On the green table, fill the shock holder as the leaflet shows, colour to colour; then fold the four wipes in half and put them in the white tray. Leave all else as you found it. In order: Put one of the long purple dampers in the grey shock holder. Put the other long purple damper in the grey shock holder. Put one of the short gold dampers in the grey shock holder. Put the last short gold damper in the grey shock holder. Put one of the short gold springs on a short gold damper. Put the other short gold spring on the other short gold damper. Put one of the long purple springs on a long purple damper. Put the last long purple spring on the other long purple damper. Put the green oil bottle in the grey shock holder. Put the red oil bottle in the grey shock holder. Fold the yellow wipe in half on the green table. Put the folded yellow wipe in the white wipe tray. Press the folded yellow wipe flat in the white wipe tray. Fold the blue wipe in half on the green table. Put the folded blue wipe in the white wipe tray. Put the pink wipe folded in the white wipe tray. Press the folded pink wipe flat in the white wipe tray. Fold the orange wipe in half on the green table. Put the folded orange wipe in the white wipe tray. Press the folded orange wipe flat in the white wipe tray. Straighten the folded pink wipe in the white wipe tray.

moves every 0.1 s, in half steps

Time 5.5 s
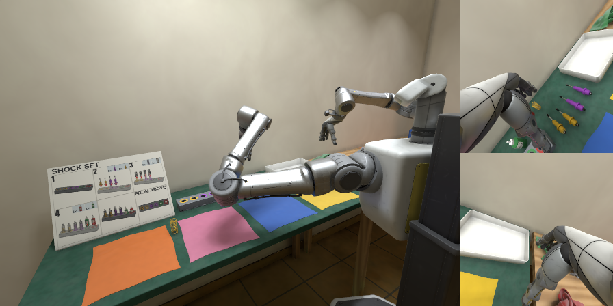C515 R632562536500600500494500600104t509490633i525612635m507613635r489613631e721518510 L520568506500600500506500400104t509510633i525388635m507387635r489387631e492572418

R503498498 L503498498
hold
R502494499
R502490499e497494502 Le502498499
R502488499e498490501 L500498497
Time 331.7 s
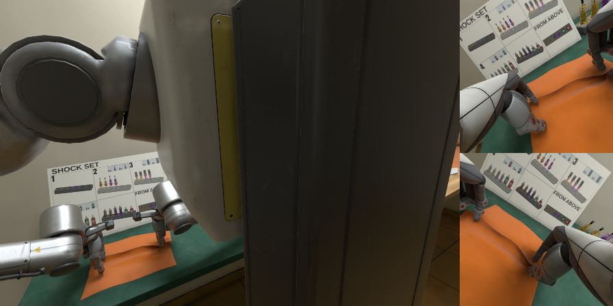C515 R434612405493600495453501588004t516534633i517563634m507547574r489543566e530570422 L396612385508600504547500412023t514477635i515421637m507453580r489456572e372529284

R503486500 L503486500i501506499
hold
R502498499 L502498499
R502498499 Lt500502500i500499500
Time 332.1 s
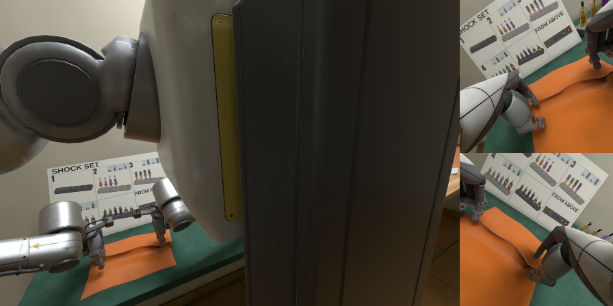C515 R434610405493600495453501588015t515528635i517572635m507547580r489544571e530570422 L396610385508600504547500412016t515472634i516427636m507453580r489456572e372528284

R503494500t499497500i499504500 L501494502t499505500i500495500
R501490502t499493500i499507500 L499490506t499508500i500492500
R500492503500502500500t498490500i499510500 L497490510497502500500t499508500i500492500
R498498504i500508500 L497492512
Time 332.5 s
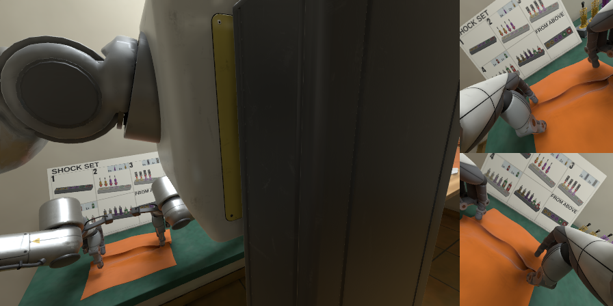C515 R434609406493600495454501589027t514521635i516580636m507547580r489544571e529569422 L395609386508600503546499411028t514480634i516418636m507453580r489456572e371527285

R499504506 L496496515
R501508504 L495502514
R501512502 L497506510
R503514500 L499510508
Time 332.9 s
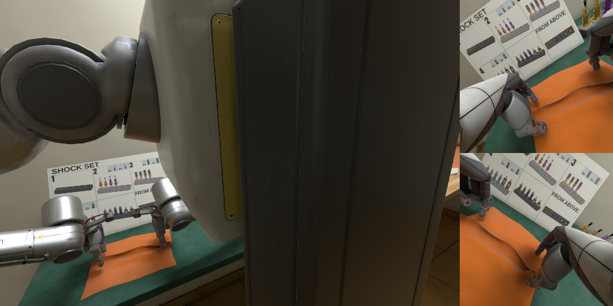C515 R433611407493600495454501589031t513518635i516583636m507547580r489544571e529569422 L394610389508600503546499411030t513481634i516417636m507453580r489456572e370528288

R502512499 L501514504
R502512499 L503516500
R502512499 L502516499
R503510500 L502512499
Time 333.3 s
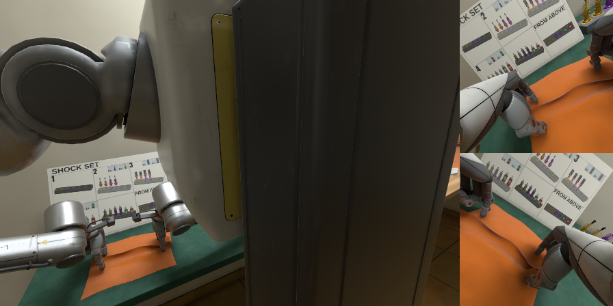C515 R433614406493600495454501589031t513518635i516583636m507547580r489544571e530570421 L394614390508600503546499411030t513481634i516417636m507453580r489456572e371530288

R503506500 L502510499
R503504500 L502508499
Rt500500499
Li500499500
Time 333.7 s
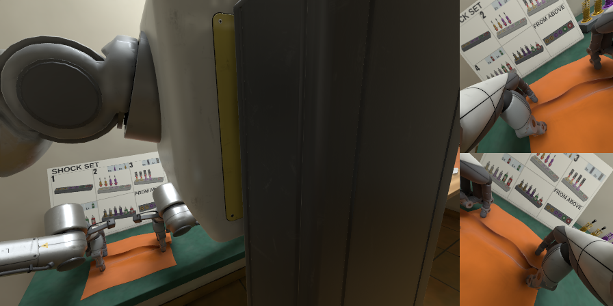C515 R433614407493600496454500589031t513518634i516583635m507547580r489544571e530570421 L393614390508600504546500411030t513481634i516418635m507453580r489456572e372532288

hold
Rt500501500
Rt500499500i500503500 Lt500501500i500498500
Rt499495500i500507500 Lt499505500i499494500
Rt499490500i500512500 Lt498509500i499489500
Rt498485500i500517500 Lt498514499i500484499
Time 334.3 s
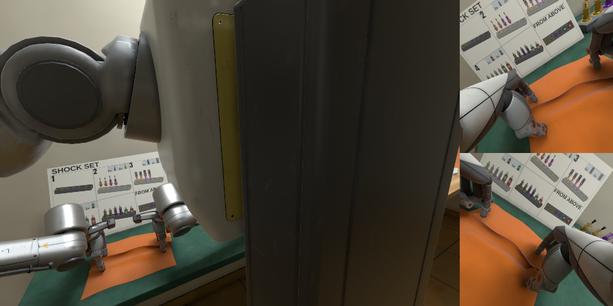C515 R433614406493600496454500589038t512512634i516585635m507547580r489544571e530570421 L394615389508600504546499411036t513486634i516415635m507453580r489456572e372532288

Rt497483499i500523499 Lt497518499i500478499
Ri500526498 Lt497518498i500477498
Rt499494500i500524496 Lt499509499i500481498
Lt500502500i500488498
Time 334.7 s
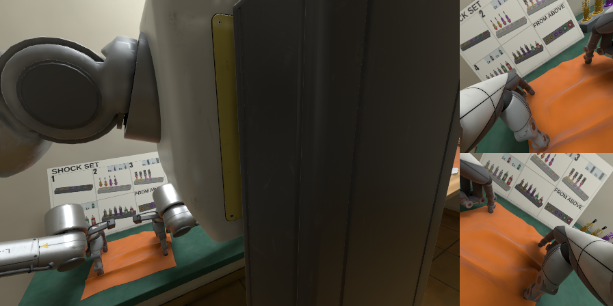C515 R433615407493600496454501589067t510498633i516614633m507547580r489544571e530570421 L393615390508600503546499411064t510502633i516390633m507453580r489456572e372532288

Lt500499500
Ri500493502 Lt500492501i500512503m500500499r500500499
R503500498i500488503 Lt501483501i501525504m500500497r500500497
Ri500488503 Lt501474500i501534502m500500496
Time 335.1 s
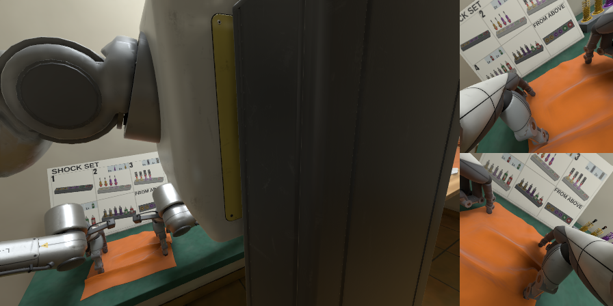C515 R433615407493600495454501589063t510499634i516610634m507547580r489544571e530570421 L393615390508600503546499411049t512492634i516400636m507453579r489456570e372532288

Lt501478499r500500497
Ri500494502 Lt500489499i501518499m500500497r500500497
L505504496t500493499i501514498m500500497r500500497
Rt500499500i500495501 Lt500496499m500500497r500500497
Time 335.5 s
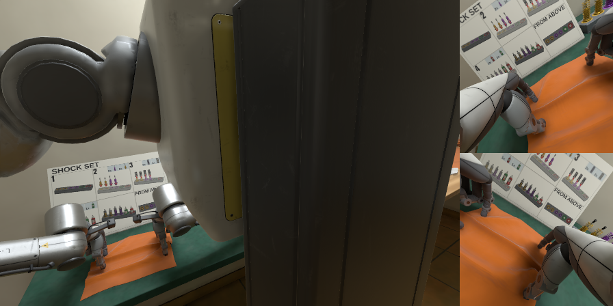C515 R433615407493600496454501589062t510498634i516606635m507547580r489544571e530570421 L393615390508600504546500411023t515474633i517418635m507453574r489456566e372532288

Ri500495501 Lt499499500i500508499m500500497r500499497
Ri500495501 Lt499501500m500500497r500499497
Ri500495501 Lm500499498r500499499
Li500503500m500500501r500500501
Lt499501500m500500503r500500503
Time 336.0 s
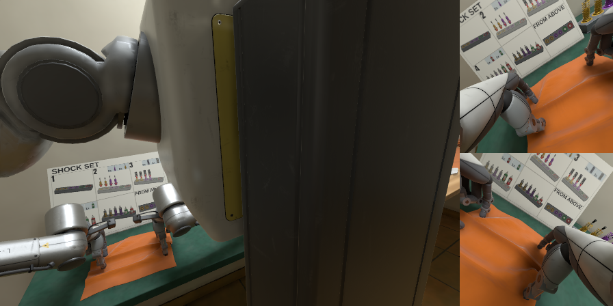C515 R433615407493600496454501589062t510498634i516605635m507547580r489544571e530570421 L394615390508600504546500411022t515474633i516420635m507452572r489455564e372532288

Ri500495501 Lt499502501i500502500m500500504r500501503
Lm500500503r500501503
Ri500495500 Lm500500503
Lr500500502
Ri500495500 Lm500500502r500500502
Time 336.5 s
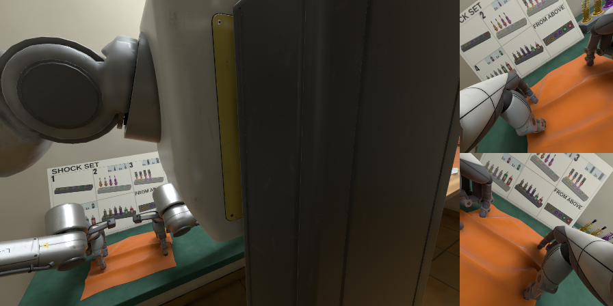C515 R433615407493600496454500589061t510498634i516603635m507547580r489544571e530570421 L394614390508600504546500411023t514476634i516420635m507453577r489456568e372532288

Rt500499500
Ri500496501
R503498498494500499500 L502502496496500498500m500500501
R502496499490500497500t500498499 L502500499491500494500r500500501
R501496502491500494500t500499499 L500500500488500494500
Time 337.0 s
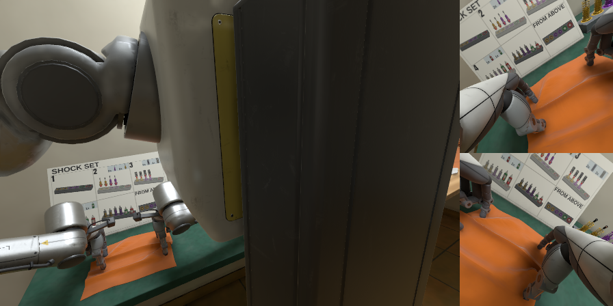C515 R433614407494600493454504589062t510497634i516604635m507547580r489544571e530570421 L394614390510600501546497411024t514476634i516420635m507453578r489456569e371531290

R501496502491500494500t500501500e493492508 L501500502488500494500
R501496502489500495500i500496501 L501500502489500495500
R501496502492500496500 L501500504490500497500t499505500i500498500m500500502r500500501
R500498503495500496500 L499500506t499508500i500493501
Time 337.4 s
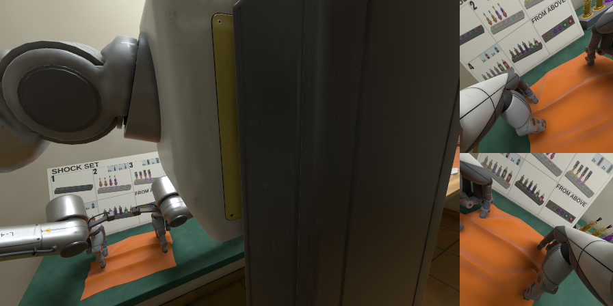C515 R433613407497599487455510588061t510498634i516603636m507547580r489544571e529569422 L393614391513599494546489412023t514477634i516421635m507453579r489456570e369528294

R499500506i500497501 L497500510t498511499i499487500
R498500507 L495500511t498511499i499480500
R497502510i501500500 L497502512t498511500i499475499
R497502510 L495502514t498511500i500472498
